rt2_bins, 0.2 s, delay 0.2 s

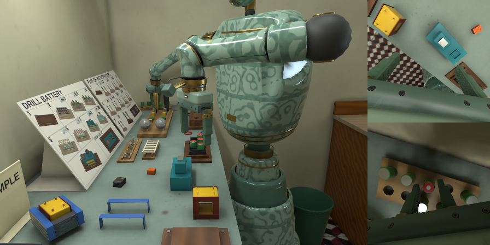R 173 -769 842, -1 -24 -97, -100 1 0, 35. L 449 219 960, 0 0 -100, 0 -100 0, 110. Base. Camera 789 810 1198, -44 -85 -29, -88 47 -3

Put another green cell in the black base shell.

0 128 128 128 128 128 128 255 128 128 128 128 128 128 0 128 128 128
